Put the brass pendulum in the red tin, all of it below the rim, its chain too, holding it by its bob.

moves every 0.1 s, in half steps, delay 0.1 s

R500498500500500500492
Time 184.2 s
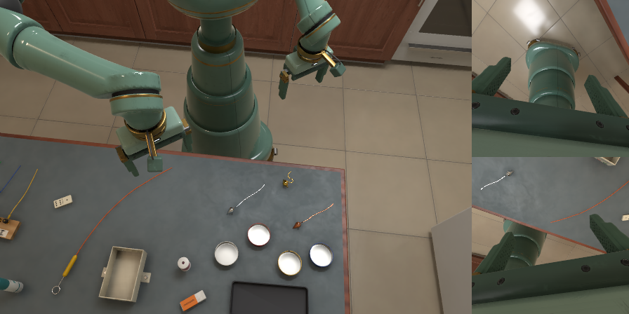C562 R460663329499600500412499452110e399598365 L545687397500600500413500452110e541641469

R509486501 L501486502
R522464504500502500500 L501466502e490500495
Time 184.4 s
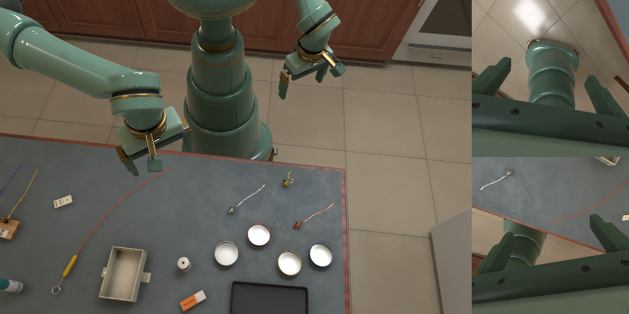C562 R460663328499600500412499452102e399598365 L545687397500600500413500452110e541641469

R523462505500504500500 L500464500e515498495
Le553496496
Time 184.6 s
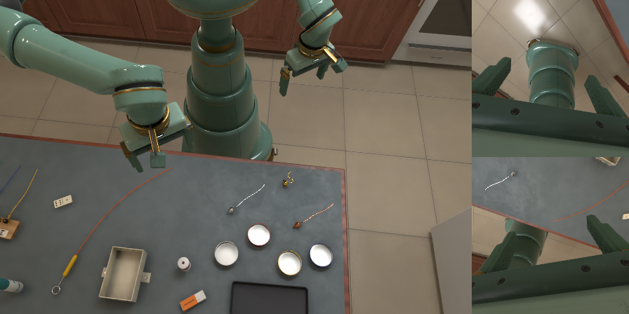C562 R462660329499600500412499452102e400597364 L545684397500600500413500452110e540641469

L500496500e580494496
Le590488493
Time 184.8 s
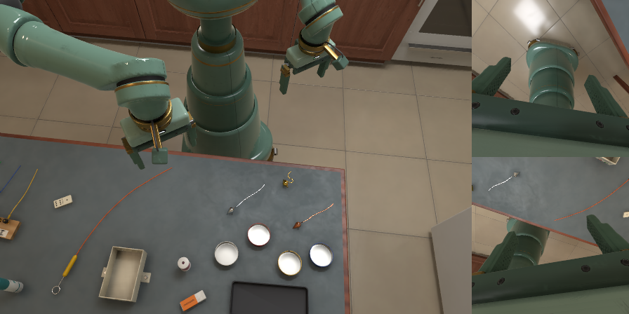C562 R463657329499600500411499454102e401596363 L545682397501600500413500452110e544641468

L500500500e593480490
R500498500 Le593472483
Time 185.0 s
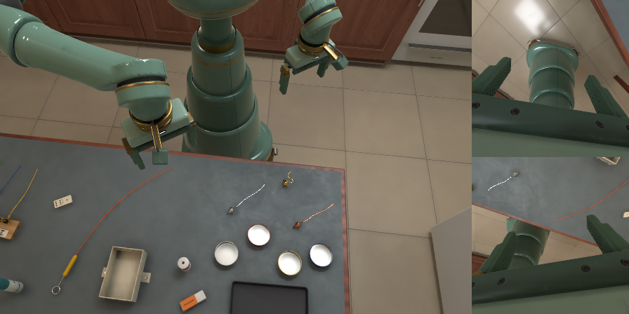C562 R463657329499600500411499454102e401597363 L545682397501600500413501452110e553640468

Le590466480
Le585460476
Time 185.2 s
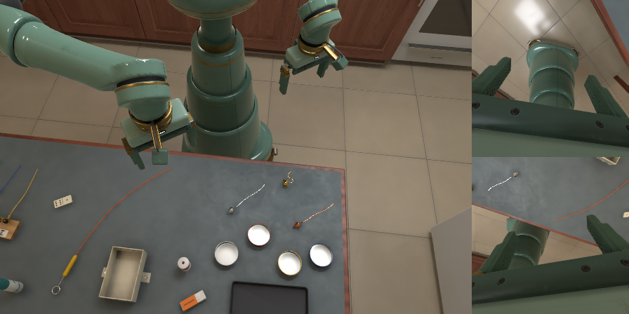C562 R463657329499600500411499454102e401597363 L545682397501600500413501451110e563637466

R513494502500500500488 L501490502e573458473
R549480510500504500500 L501460502e554466477
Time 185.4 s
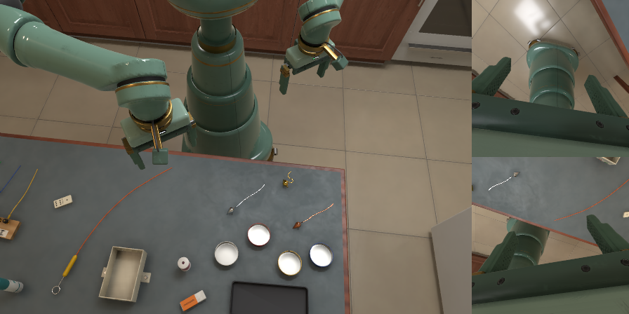C562 R463657329499600500411499454097e401597363 L545682397501600500413501451110e571633464

R584466515500506500487 L501428502
R605466520500506500500 L502414499
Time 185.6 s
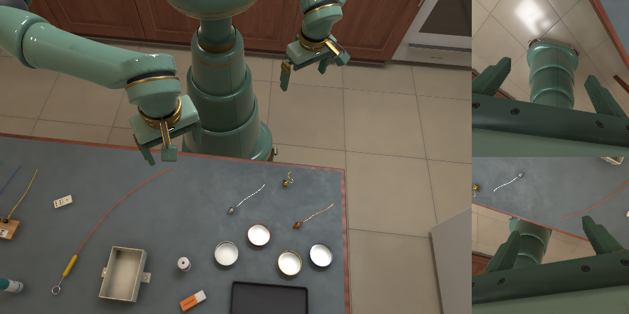C562 R470655330499600500411499455077e404597362 L545677397501600500413500451110e577629461

R608474518500508500487 L504412499
R609482520500508500500 L500412500
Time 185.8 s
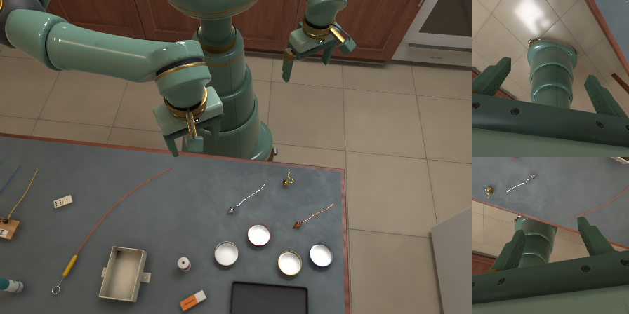C562 R481651332499600500410499457064e412597358 L545668397500600499413500451110e580627459

R609484520500508500488 L500414500
R609488520500506500500 L500418500
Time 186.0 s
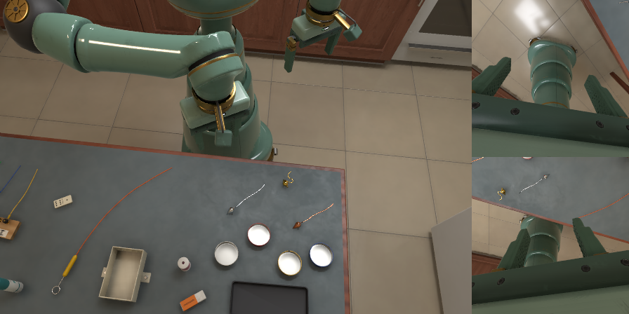C562 R492650334499600500408499460052e422597356 L545659397500600499413500451110e584622456

R611492520500508500488 L500426500
R611494520497508499500e605502507 L502440499
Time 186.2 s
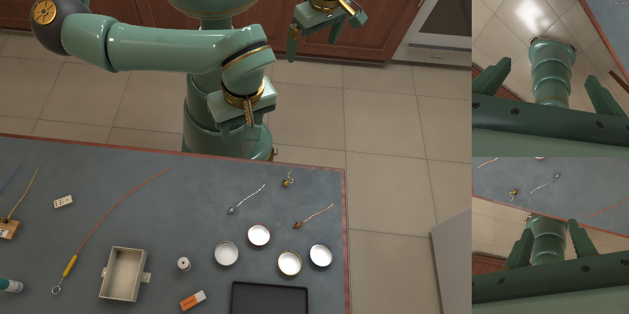C562 R504649336499600501407499462040e432597355 L545650397500600499413500451110e589616451

R609496520497508499500e603502516 L500458500
R602498518499506498500 L498478501500500500500
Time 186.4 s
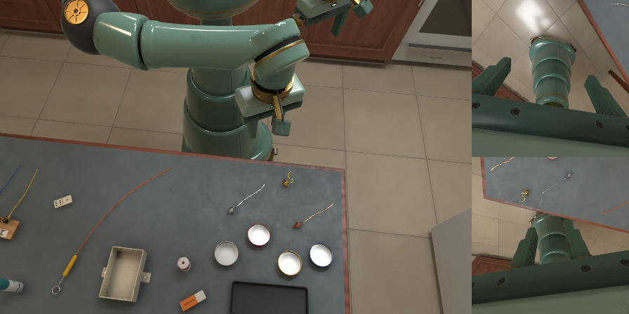C562 R515648338498600500406498465039e444597355 L545645397500600500413500451110e592611448

R591502517499506498500
R571506513
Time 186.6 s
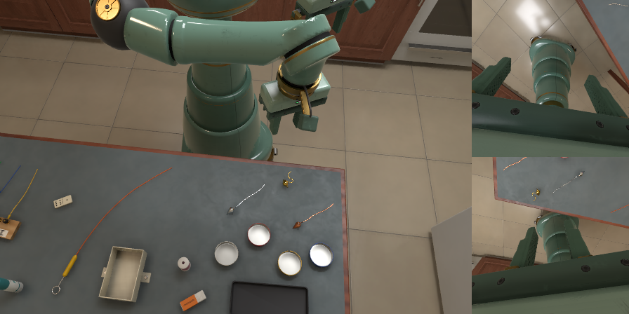C562 R526649340498600501405499467039e455596357 L545643397500600500413500451110e593609447

R549508510499504498500
R523506505
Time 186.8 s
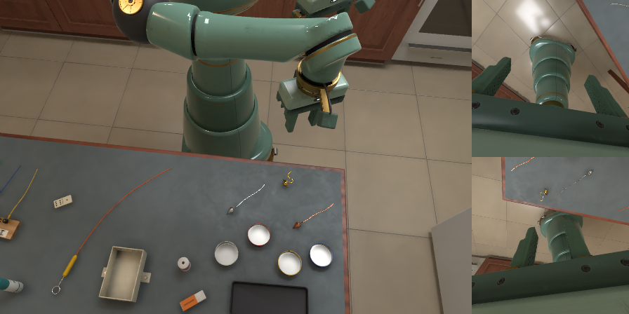C562 R533649341498600500405498469039e463595360 L545643397500600500413500451110e593609447

hold
hold
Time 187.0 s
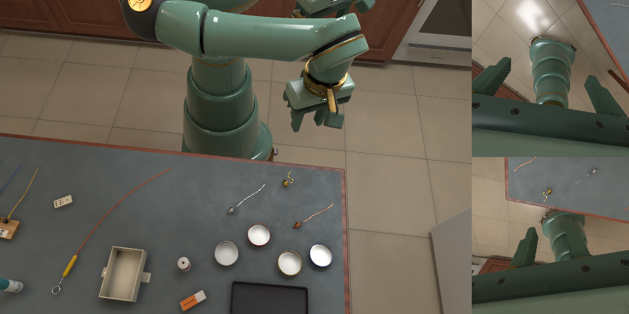C562 R535650342499600500405499470039e466595361 L545643397500600500413500451110e593609447

hold
hold
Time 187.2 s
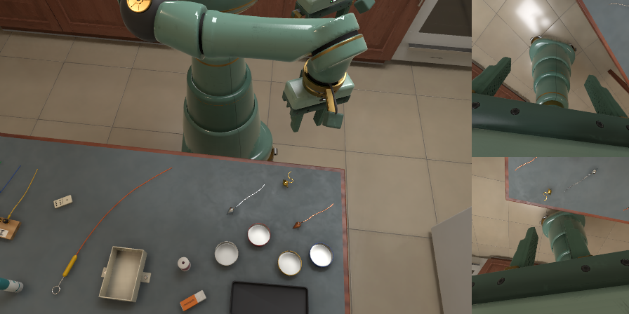C562 R534650342499600500405499470039e466595361 L545643397500600500413500451110e593609447

R500502500 L501502502e508494498
R500508500 L501508502e517484493
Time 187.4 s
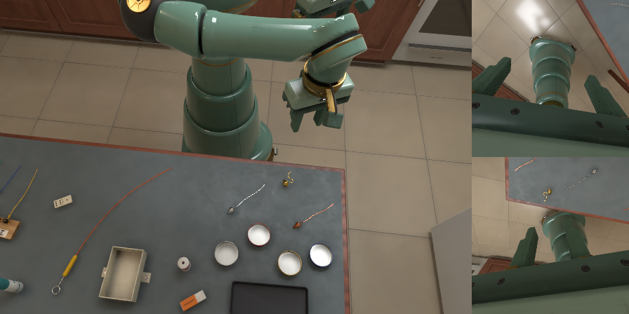C562 R534650342499600500405499470039e465595361 L545643397500600500413500451110e593609447

R500518500e501518497 L500518500e524480488
R500528500e499526498 L500526500e523488486
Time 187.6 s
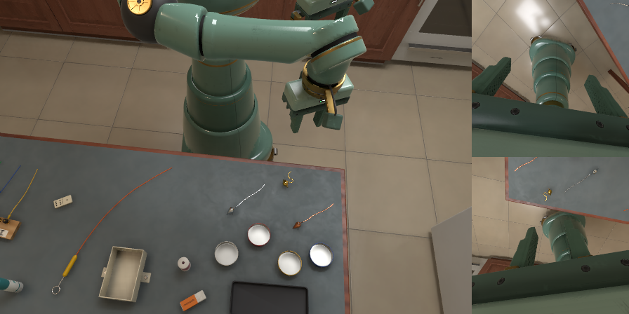C562 R534651342499600500405499470039e466596361 L545645397500600500413500451110e594607446

R500536500e499536496 L500536500e519500488
R500542500e499542496 L500544500e518510490
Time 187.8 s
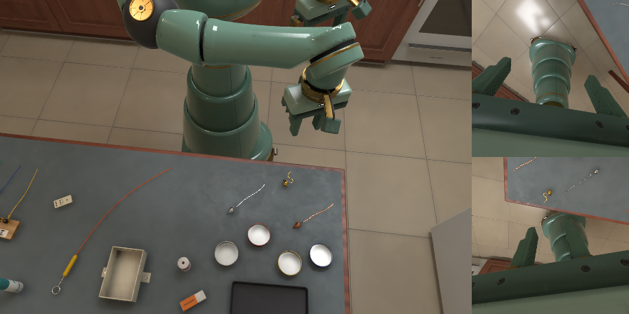C562 R534655342499600500405499470039e466599361 L545648397500600500413500451110e597606445

R498550501e499546496 L501550502e514518491
R498552501e499546496 L501550502e512522492
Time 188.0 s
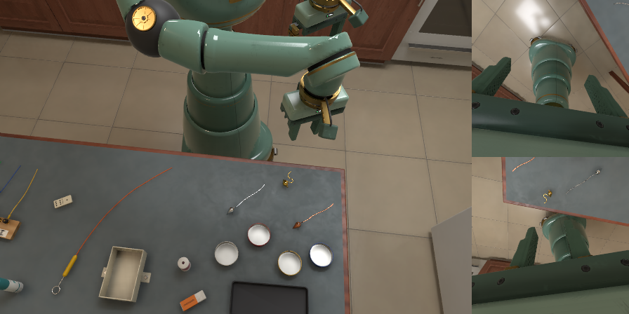C562 R534658342499600500405499470039e465603360 L545652397500600500413500451110e599607444

R500550500e501546496 L500548500e510524491
R500544500e500544494 L500544500e510524491
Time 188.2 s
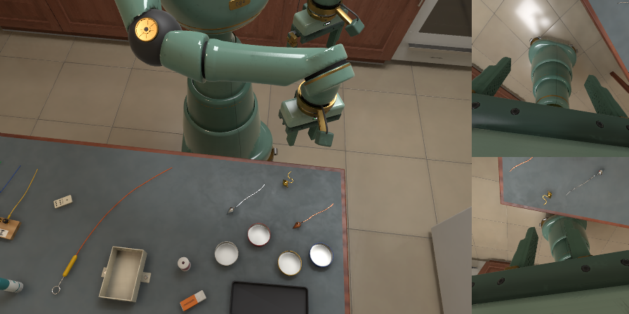C562 R534665342499600500405499470039e465608360 L545658397500600500413500451110e600609443

R500542500e500544494 L500542500e508528491
R500542500e500542494 L501542502e508528491
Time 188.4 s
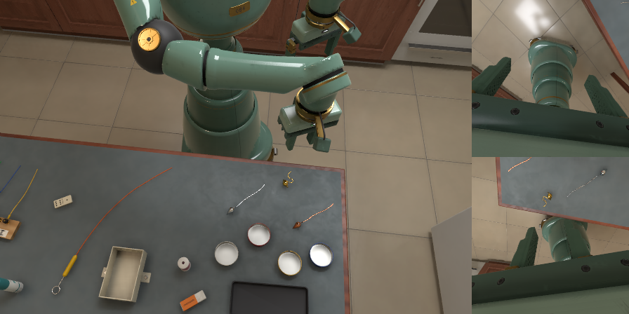C562 R534670341499600500405499470039e465613359 L545663397500600499413500451110e601612442

R501540502e500542492 L501540502e508528491
R499542503e500542492 L501542502e507530489
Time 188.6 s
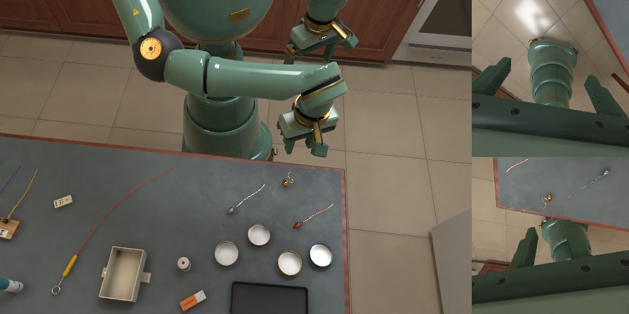C562 R534674341499600500405499470039e465617359 L545668397500600500413500451110e602615442

R498542501e500544492 L498542501e507530489
R498540501e500542492 L498540501502502499500e505530488
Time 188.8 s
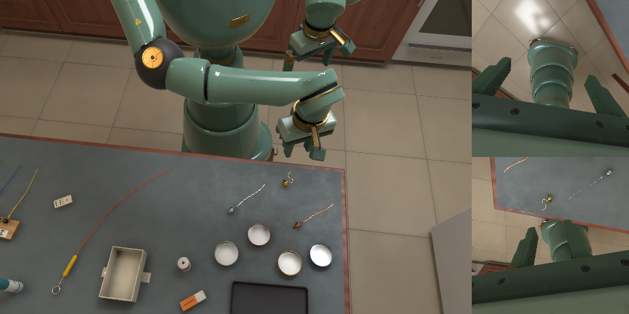C562 R534678342499600500405499470039e465622358 L545671397500600499413500451110e603618441

R500538500e500540492 L500538500e505530490
R500540500e500540492 L500540500e508530491
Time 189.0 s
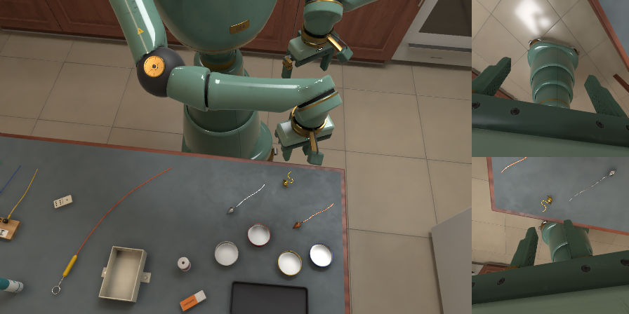C562 R534683341499600500405499470039e465626357 L545676397500600500412500452110e603621440

R501540502e499540490 L500540500e508530491
R499540503e499540490 L500538500e508530491
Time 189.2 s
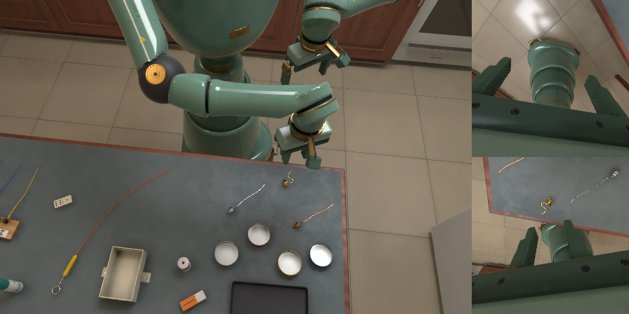C562 R534687341499600500405499470039e464630356 L545681397500600500412500452110e604624439

R498538501e499540490 L499538503e508530491
R500538500e501540489 L498538501e508528491
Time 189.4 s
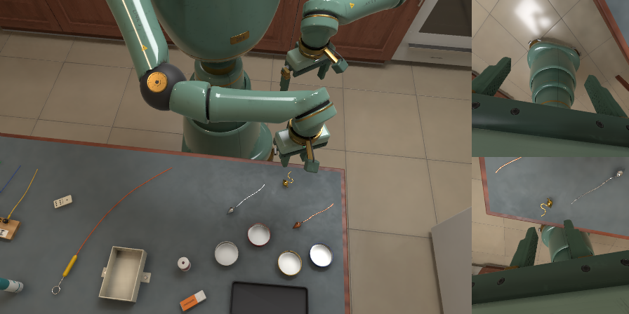C562 R534692342499600500405499470039e464635355 L545685397500600500412500452110e604627438

R500542500e501540489 L499542503e507532489
R498540501e500540487 L500540500e507530489
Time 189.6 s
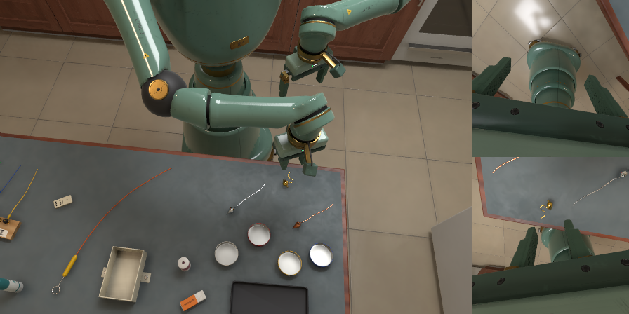C562 R535696342499600500405499470039e464639354 L545689397500600500412500452110e605630436

R498540501e498540488 L500540500e507532489
R500536500e500538487 L500536500e507530489
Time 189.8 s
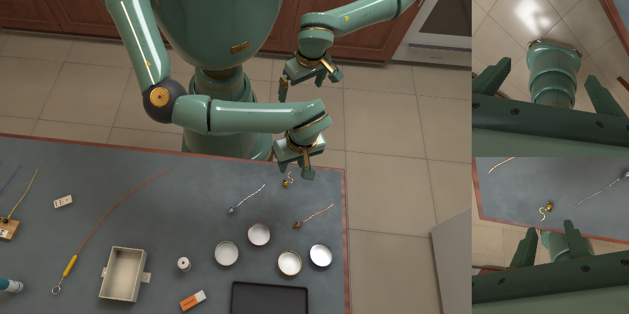C562 R534700341499600500405499470039e464643353 L545693397500600500412500452110e606634435

R500538500e500538487 L498538501e509530489
R499538503e500538485 L501538502e508528487
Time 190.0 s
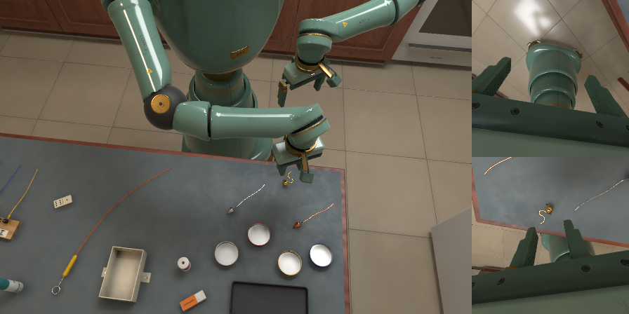C562 R534703341499600500405499470039e464647352 L545696397500600500412500452110e606637434

R499540503e500540485 L500540500e508530487
R500540500e500538485 L500540500e508530487
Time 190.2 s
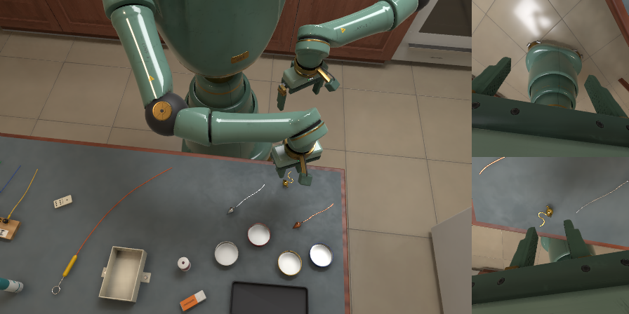C562 R534708342499600500405499470039e463651350 L545701397500600500412500452110e607640433

R500540500e502536485 L499540503e508528485
R498538501e501536483 L501538502e508526485
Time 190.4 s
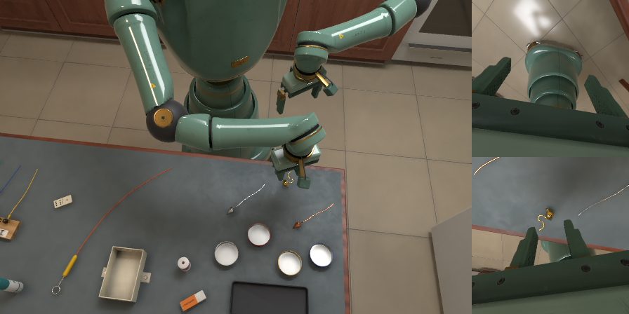C562 R534711342499600500405499470039e463655349 L545705397500600500412500452110e608643431

R498534501e500534481 L498536501e507522483
R500528500e500530479 L500530500e509518481
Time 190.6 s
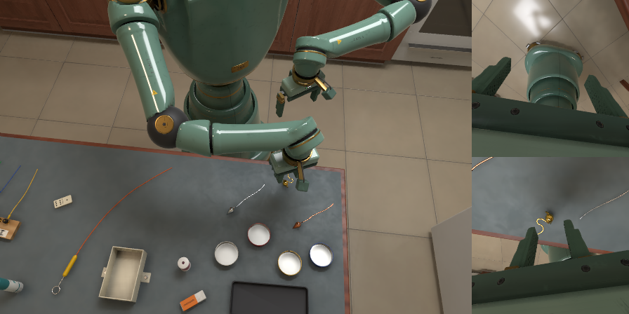C562 R534716341499600500405499470039e463659347 L545710397500600500412500452110e609646430

R500520500e500520481 L500520500e507510483
R500512500e500508487 L501512502e505498488
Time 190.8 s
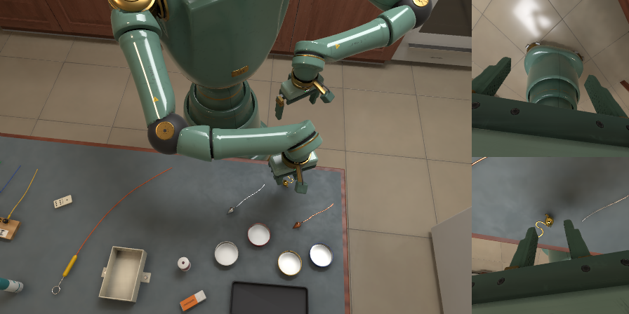C562 R534719341499600500405499470039e463662345 L545713397500600500412500452110e609648428

R499502503e500496494 Le500490494
L499500503
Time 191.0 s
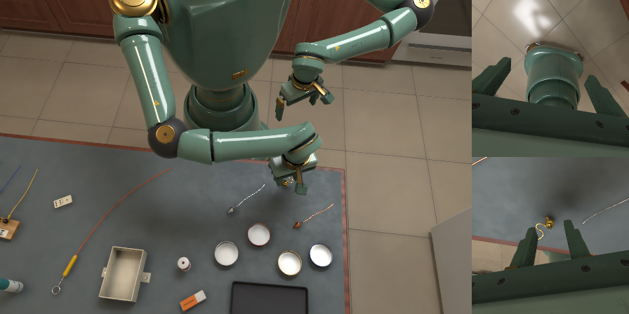C562 R535720341499600500405499470039e463663343 L545714397500600500412500452110e610648426

hold
R500502500
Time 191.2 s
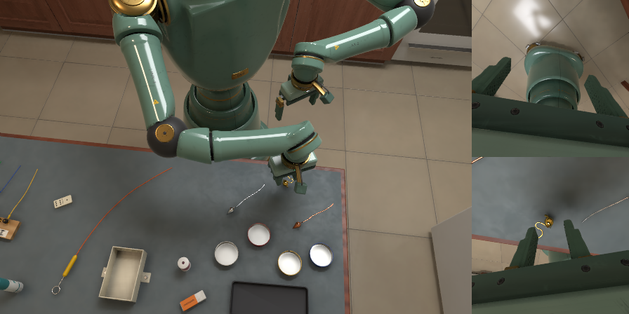C562 R534720342499600500405499470039e463662343 L545713397500600500412500452110e610647426

hold
R501504502
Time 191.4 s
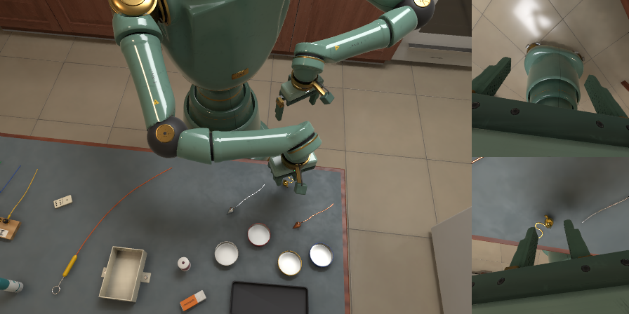C562 R534720341499600500405499470039e463662343 L545714397500600500412500452110e610647426

R501518502
R503534501
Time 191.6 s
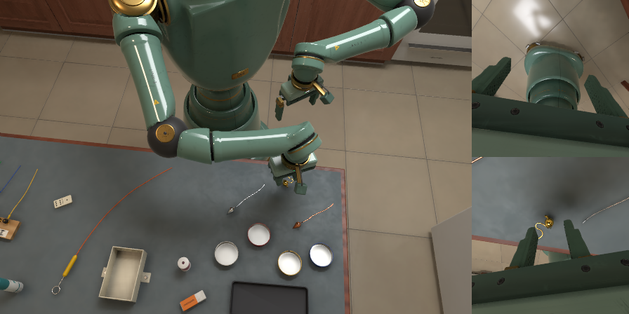C562 R534720342499600500405499470039e463663343 L545714397500600500412500452110e610647426

R503540501
R501534502
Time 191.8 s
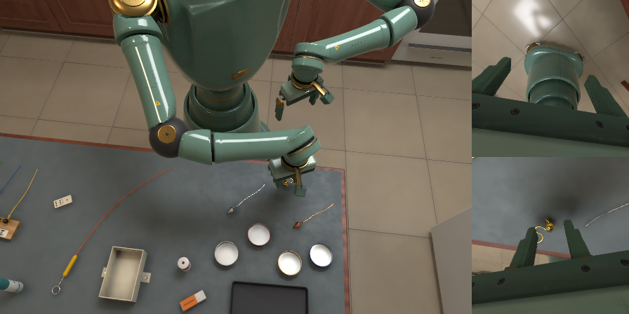C562 R535725342499600500405499470039e463664344 L545714397500600500412500452110e610647426

R501524502
R501514502
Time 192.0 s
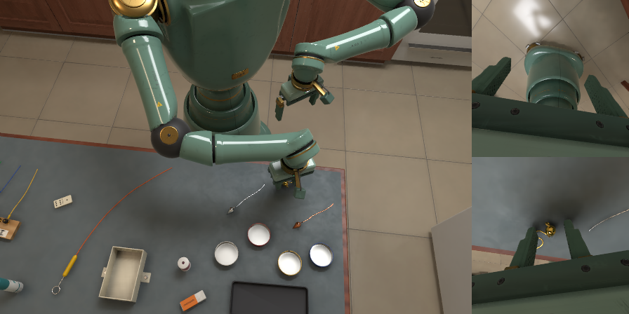C562 R535728342499600500405499470039e464667345 L545714397500600500412500452110e610647426

R500506500
hold
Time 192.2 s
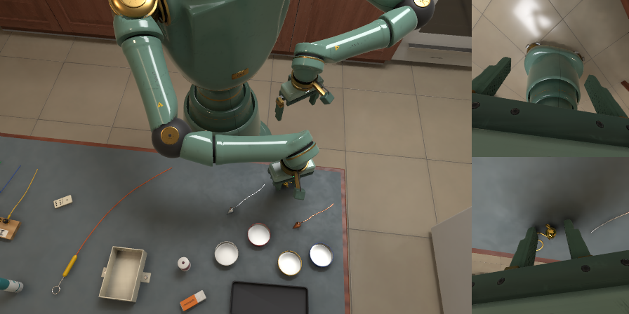C562 R535729342499600500405499470039e464667346 L545714397500600500412500452110e610647426

hold
R498500501500500500460
hold
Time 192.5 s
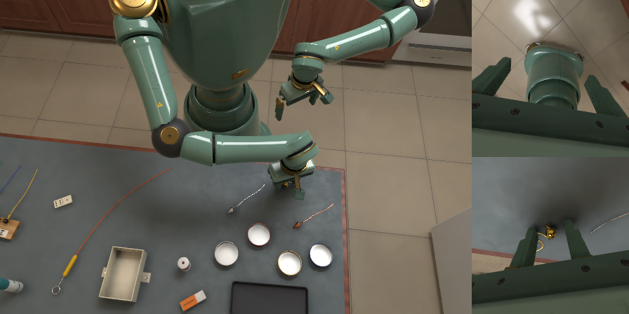C562 R535729342499600500405499470040e464668346 L545714397500600500412500452110e610647426

hold
hold
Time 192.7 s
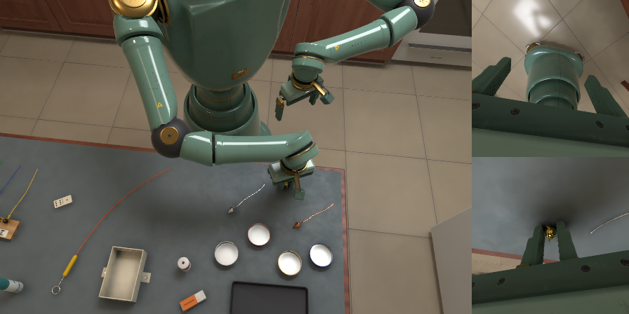C562 R535729342499600500405499470014e464668346 L545714397500600500412500452110e610647426

hold
hold
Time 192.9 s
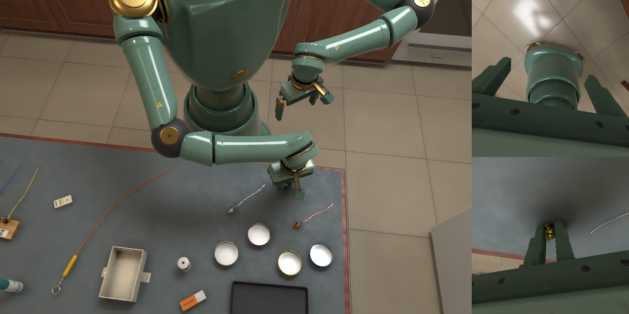C562 R535729342499600500405499470014e464668346 L545714397500600500412500452110e610647426

R501488502
R501472502
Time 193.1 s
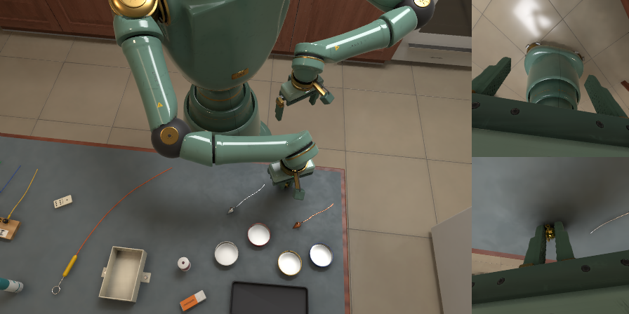C562 R535729342499600500405499470014e464668346 L545714397500600500412500452110e610647426

R500454500
R500440500
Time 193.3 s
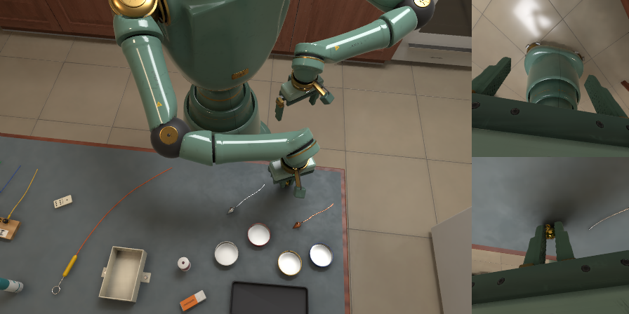C562 R535726342499600500405499470014e464666345 L545714397500600500412500452110e610647426

R500434500
R501434502
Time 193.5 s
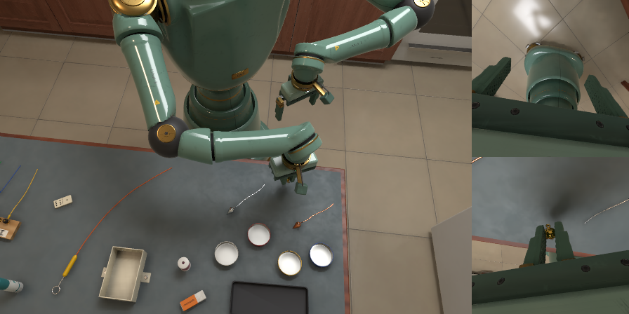C562 R535719342500600500405500470014e463663343 L545714397500600500412500452110e610647426

R499438503
R497440499
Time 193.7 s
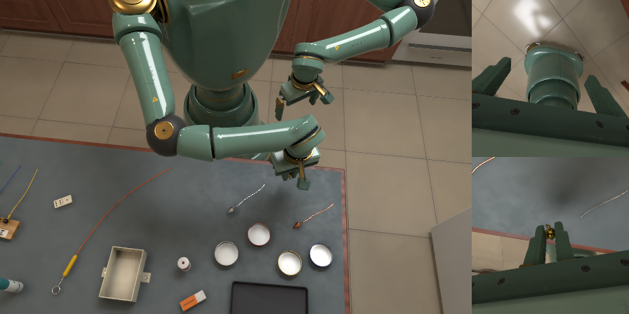C562 R535713342500600500405500470014e463659342 L545714397500600500412500452110e610647426

R490448482
R483456466
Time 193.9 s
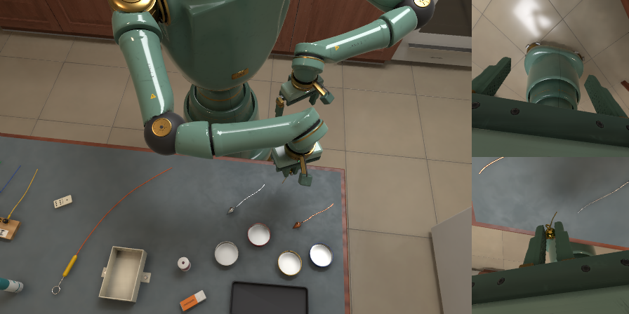C562 R535708342500600500405500470014e463655341 L545714397500600500412500452110e610647426

R473464448
R467470435
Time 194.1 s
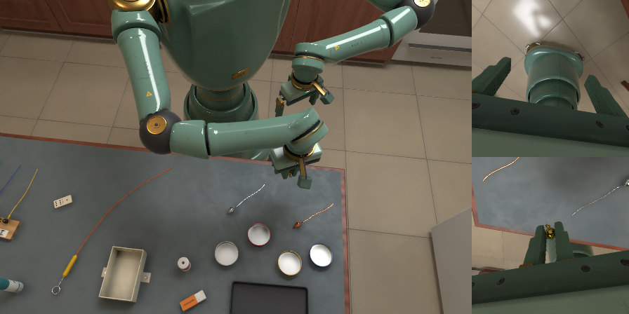C562 R533702337500600500405500470014e462652339 L545714397500600500412500452110e610647426

R461482422e472496492
R457492417e475506495
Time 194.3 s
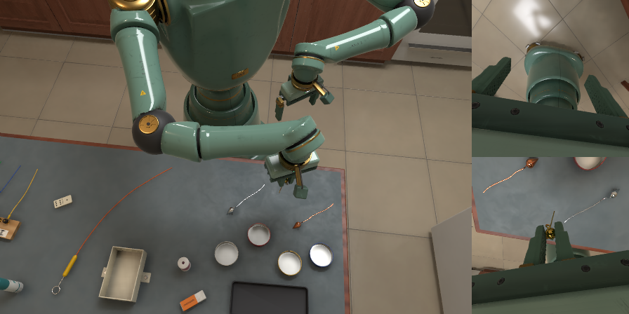C562 R529700330499600500405500470014e459649338 L545714397500600500412500452110e610647426

R457498415e478504496
R457498415498500501500
